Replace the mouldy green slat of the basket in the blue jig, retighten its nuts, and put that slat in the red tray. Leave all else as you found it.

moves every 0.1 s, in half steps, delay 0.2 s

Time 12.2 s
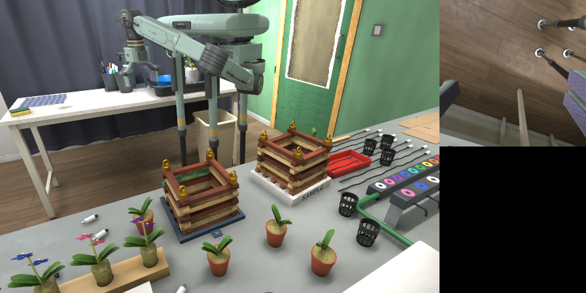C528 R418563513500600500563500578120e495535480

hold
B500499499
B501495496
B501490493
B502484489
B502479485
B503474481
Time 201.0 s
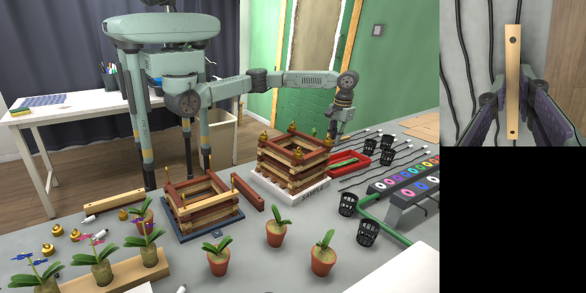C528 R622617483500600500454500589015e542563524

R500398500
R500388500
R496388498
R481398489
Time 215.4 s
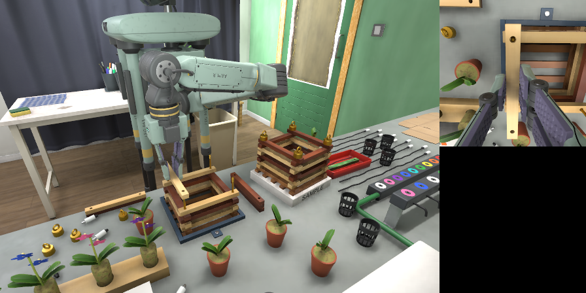C528 R471587378500600500588500547015e539546434

R500512500
R500512500
R500512500
R500512500
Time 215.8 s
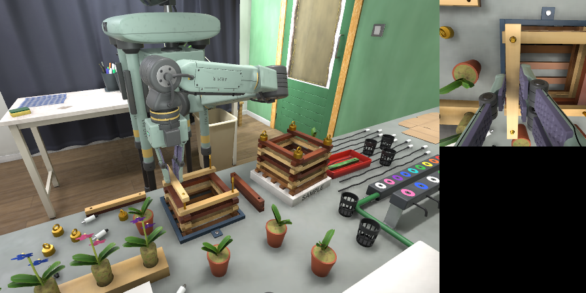C528 R471589378500600500588500547015e540547434

R500512500
R500510500
R500510500
R500512500
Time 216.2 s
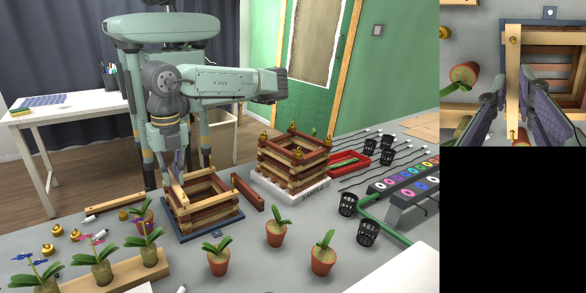C528 R471592378500600500588500547015e540548434

R500512500
R500512500
R500512500
R500512500
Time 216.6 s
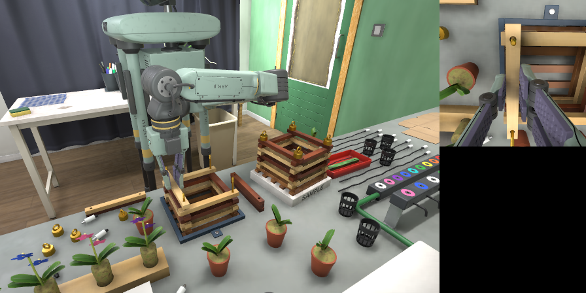C528 R471594378500600500588500547015e540549434

R500508500500500500513
hold
hold
hold
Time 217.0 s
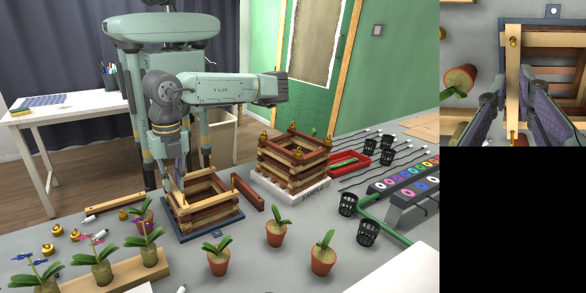C528 R471597378500600500588500547016e541550433

hold
hold
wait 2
R500480500
R500456500
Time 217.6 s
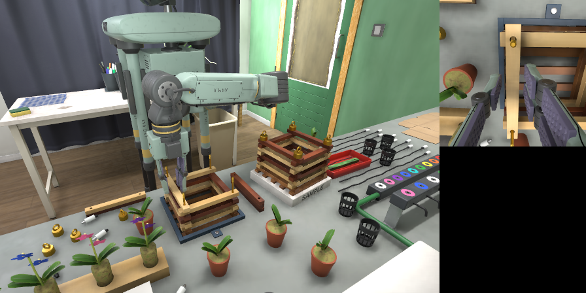C528 R471597378500600500588500547028e541550433

R500434500
R498424500500498500500
R488428501500488500500
R474446502500472500500
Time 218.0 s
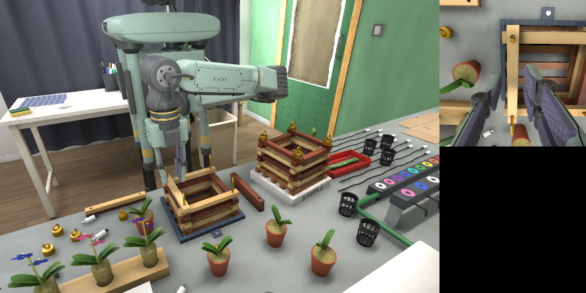C528 R471587378500600500588500547028e540547434

R446472506500446500500
R423500510500424500500
R403522511500408500500e452472455
R399538512500404500500e451504436
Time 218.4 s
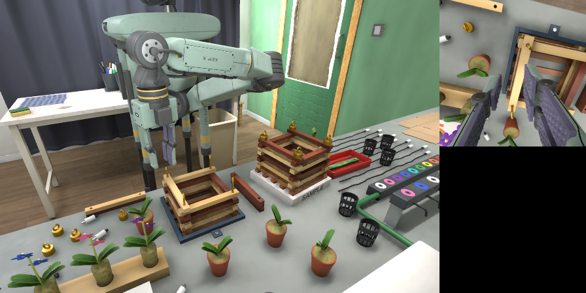C528 R465578379500600500577501564028e535538432

R395550512500402502500e446526422
R397554512500400502500e445520430
R403558511500404502500e441524432
R413564511500412500500e445532436
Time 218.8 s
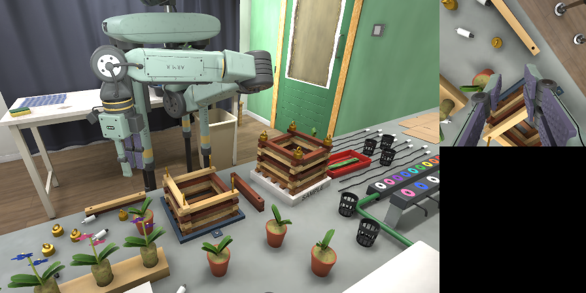C528 R442586381500600500514500599028e525536421

R432566509500432500500e456544445
R454562505500452502500e473534466
R478544502498476502500e489520485
R494526500
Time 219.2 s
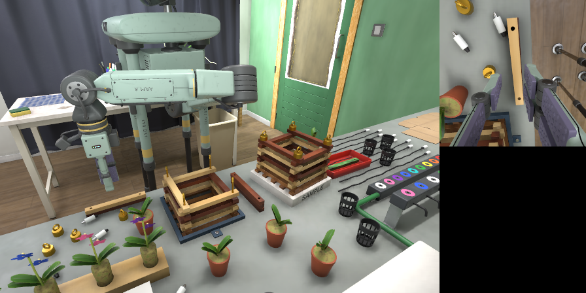C528 R426598383501600500460500592028e513542408

R500514500
hold
hold
hold
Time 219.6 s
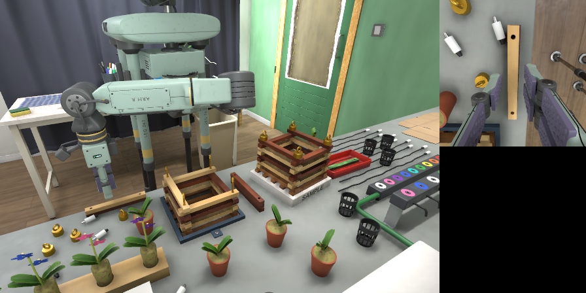C528 R424604383500600500454501589028e512545406

R500524500
R498548500
R498552500
R500538500
R500520500
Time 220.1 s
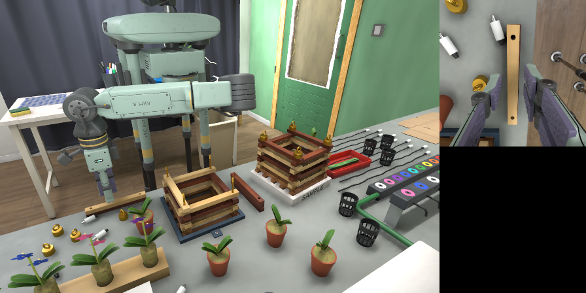C528 R424608383500600500454501589028e512547405

hold
hold
R502500500502500500481
hold
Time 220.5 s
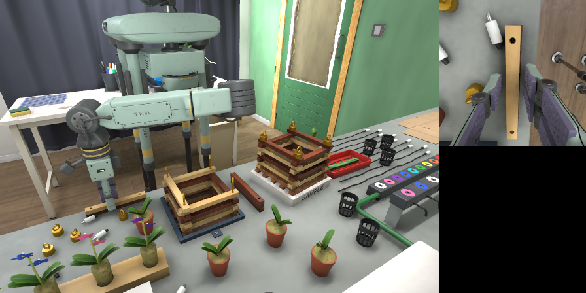C528 R424614383500600500454500589028e512549404

R500500500500500500500
hold
hold
hold
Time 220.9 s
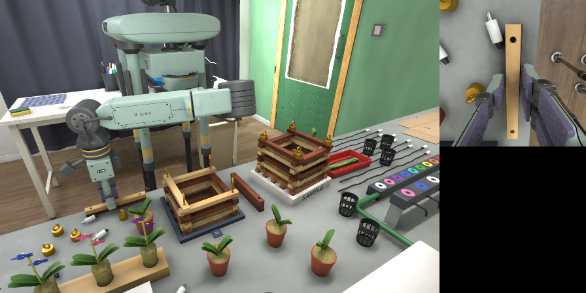C528 R424614383500600500454500589018e512549404

hold
R500500500500500500494
hold
hold
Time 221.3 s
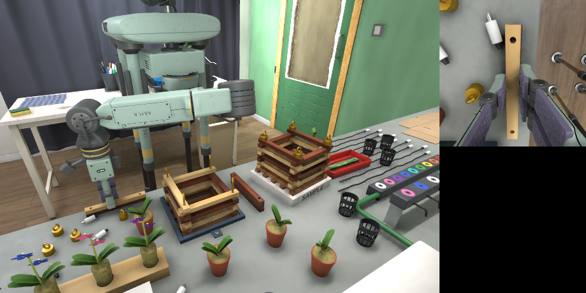C528 R424614383500600500454500589015e512549404

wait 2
R500456500
R502410500
R512382501500508500500
R524384502500516500500
R549396506502532500500
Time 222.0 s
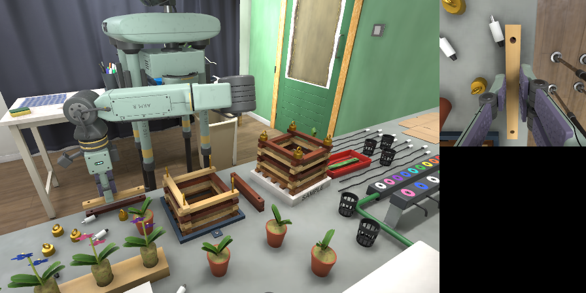C528 R424608383500600500454500589015e512545405

R573412509502548500500
R595432511500562500500
R609448514500570498500e572520557
R615468515500572498500e574502577
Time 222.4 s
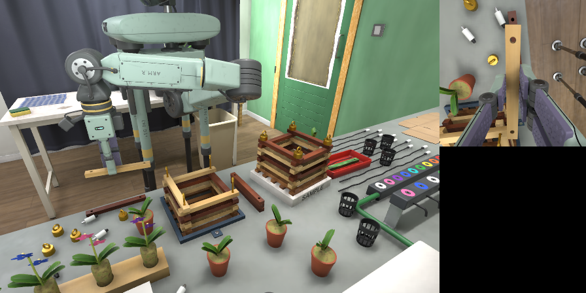C528 R433584385499600500473500596015e518540412

R620478517502576498500e573496591
R622488517502576498500e570496599
R619496515500574498500e560496604
R619500515500572498500e552490610
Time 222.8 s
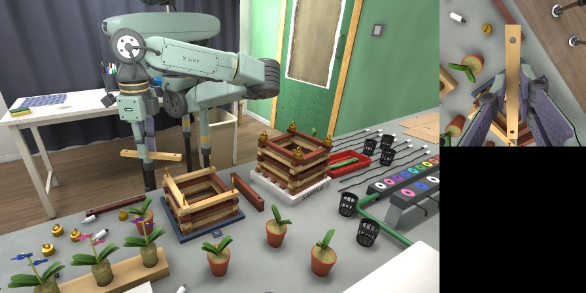C528 R456576388499600500523501597015e533541427

R622502517500572498500e544494609
R618508517500568498500e538504601
R610516516500560500500e531516588
R585526512500542498500e519510569
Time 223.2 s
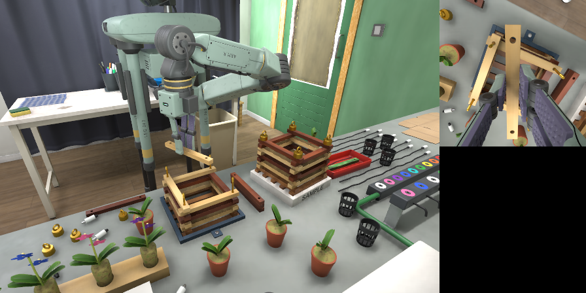C528 R480575391500600500568501574015e545541449

R555534506500526498500e510500549
R526532502e504498528
R508522501500504500500
R502512500
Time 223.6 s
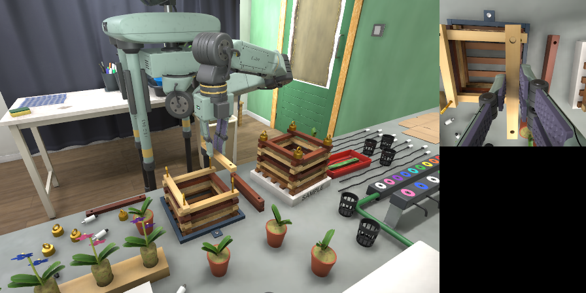C528 R498580393500600500587500549015e549543464

hold
hold
hold
R500502500
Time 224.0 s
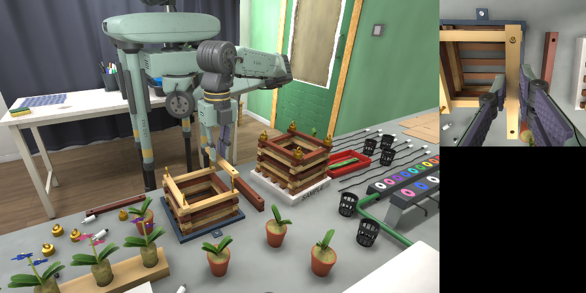C528 R499583393500600500588500547015e550544465

R500506500
R500510500
R500512500
R500512500
R500512500
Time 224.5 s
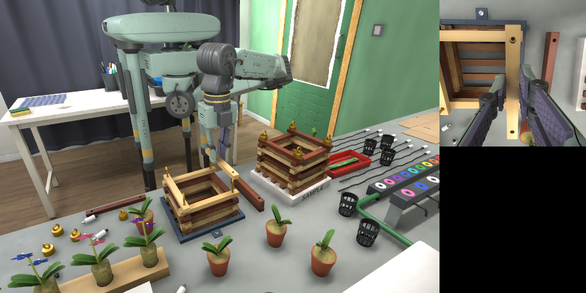C528 R499585393500600500588500547015e550544465

R500512500
R500512500
R500510500
R500510500
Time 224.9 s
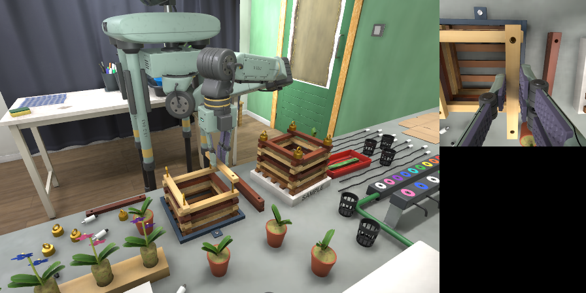C528 R499587393500600500588500547015e550546465

R500512500
R500512500
R500512500
R500510500
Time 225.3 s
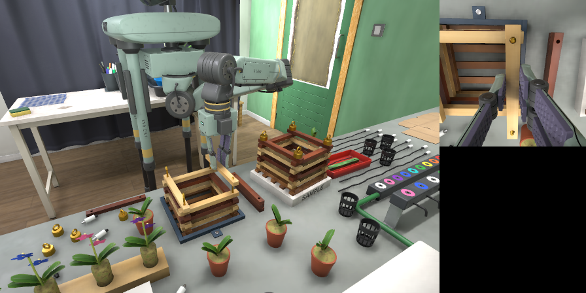C528 R499590393500600500588500547015e551547466

R500512500
R500512500
R500512500
R500510500
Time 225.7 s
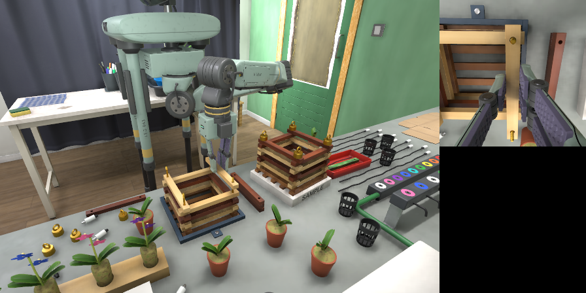C528 R499592393500600500588500547015e551548466

R500510500
R500512500
R500512500
R500512500
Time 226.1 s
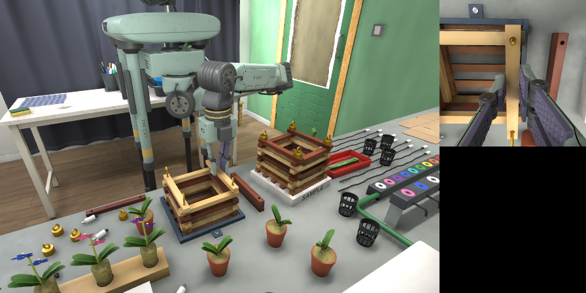C528 R499594393500600500588500547015e552549466

R500508500500500500513
hold
hold
hold
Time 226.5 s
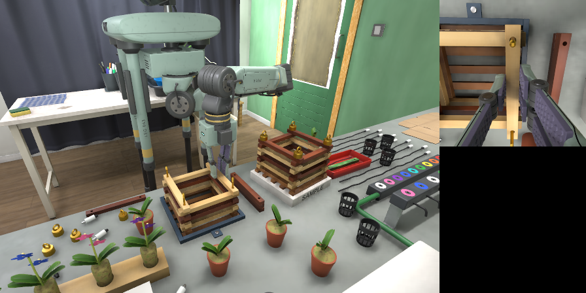C528 R500597393500600500588500547016e552550466

hold
hold
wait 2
R500482500
R500458500
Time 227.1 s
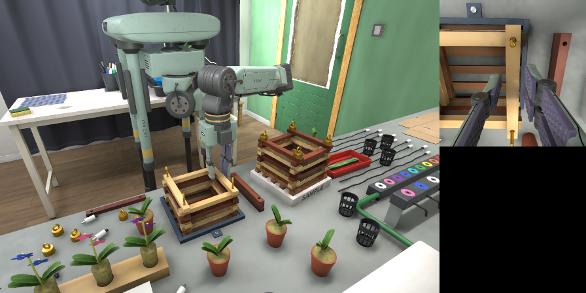C528 R499596393500600500588500547028e552550466

R500434500
R496422500
R486422497502494500500
R470434496502484500500
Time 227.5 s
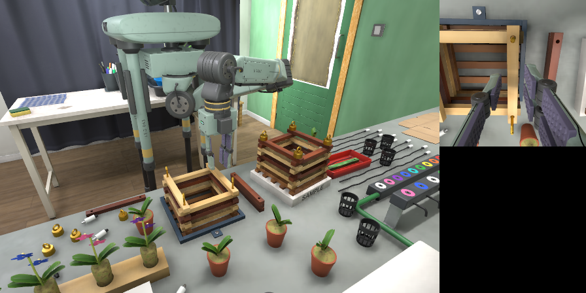C528 R499589393500600500588500547028e551547466

R437454491500468500500e468436472
R409476489500452498500e461432459
R393498486500440500500e463460433
R385514485500430500500e471496408
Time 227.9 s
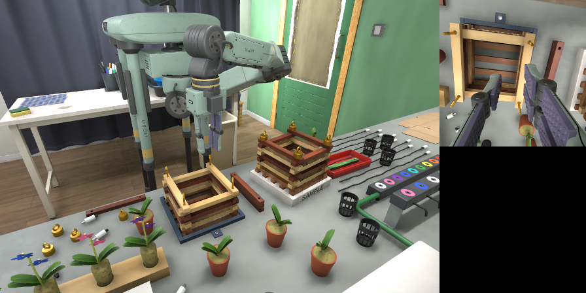C528 R491575392500600500580500560028e546537462

R385526485500426502500e468514398
R387532485500426502500e461510403
R387536487500426502500e454516399
R389538486498426500500e446514402
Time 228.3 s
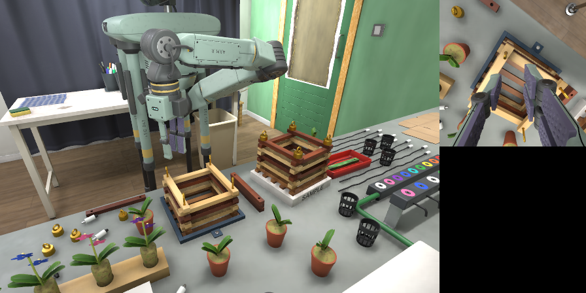C528 R468578389501600500542499591028e539532445

R389544484498424500500e440524400
R393546486498428500500e434534403
R395552486500434502500e431530413
R403560487500442502500e432538421
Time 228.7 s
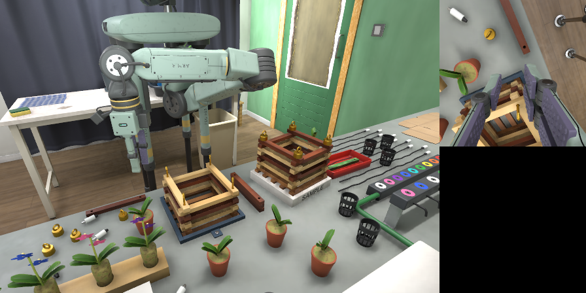C528 R445586386501600500492500600028e528535425

R421570490498458502500e445540438
R447572492498474502500
R474562496498486502500
R492546499
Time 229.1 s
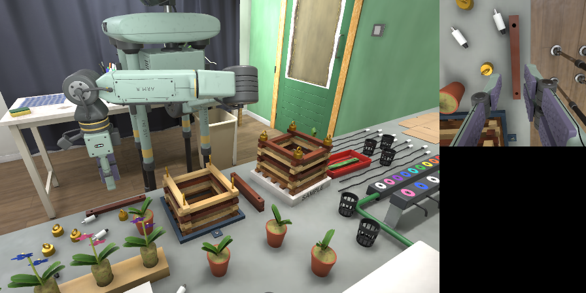C528 R428597384501600501459500591028e514542408

R502524500
hold
hold
R500500498
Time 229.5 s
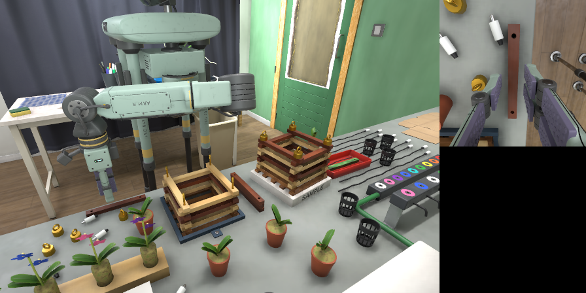C528 R424607384500600500454500589028e512546405

R500504498
R498526500500502500500
R496546502
R498550502
R500538500
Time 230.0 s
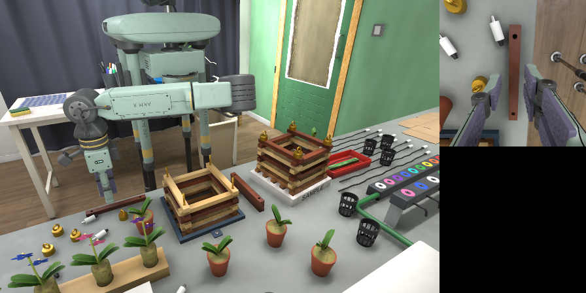C528 R424609383500600500454500589028e512547405

R500520500
hold
R500500500
R500500500500500500481
